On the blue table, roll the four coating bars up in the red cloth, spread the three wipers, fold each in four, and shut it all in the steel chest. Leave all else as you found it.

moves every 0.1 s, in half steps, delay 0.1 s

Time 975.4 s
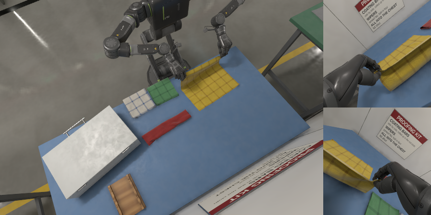C567 R522763410520596481556473422000t516546622i523556625m505552623r490543556l478542551e421707432 L592763453507596473461528588000t519451621i525441626m505452622r489457556l478458551e630710547

R525490458515500510500 L528490458518500507500
R528492458515500510500e543470490 L528494458518500507500e490478465
R527496457516500512500e547474488 L528496458518500507500e489474464
R525498458515500513500 L527498460518500507500
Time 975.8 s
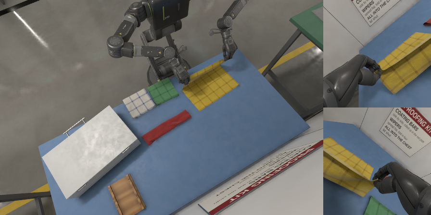C567 R528761402513599492558486420000t516546622i523556625m505552623r490543556l478542551e430702430 L597762444501599485460514591000t519451621i525441626m505452622r489457556l478458551e629706540

R523504464512500510500 L524504463515500507500
R522508466509500508500 L522508466512500505500
R519514466510500506500 L522514469510500504500
R517516468510502506500 L519516469510500504500
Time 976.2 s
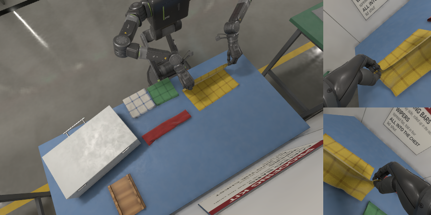C567 R532763394506600501559497419000t516546622i523556625m505552623r490543556l478542551e439702428 L602763437496600496460502592000t519451621i525441626m505452622r489457556l478458551e626705533

R519518469508500507500 L519518469510500504500
R519518469508500507500 L519518469510500504500
R519518469509500508500 L520518470510500506500
R518520470510500506500 L519520472510500506500
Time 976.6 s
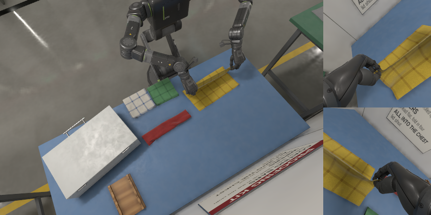C567 R536767388501600508558506419000t516546622i523556625m505552623r490543556l478542551e448705427 L606768430493600504460494592000t519451621i525441626m505452622r489457556l478458551e623707525

R516522472508500507500e547514498 L518522473509500502500
R515526473506500505500e545514500 L515526473507500501500
R515526473505500504500 L517526475506498502500
R514528475505500504500 L517528475507498504500
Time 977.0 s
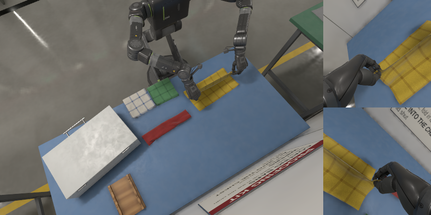C567 R540773382496599514558514420000t516546622i523556625m505552623r490543556l478542551e457708426 L610773424490599510461487591000t519451621i525441626m505452622r489457556l478458551e620710518

R515530476506500505500 L515530476507500504500
R515528476506502505500 L514528478506500502500
R509518484 L510518485504500501500m500507497
hold
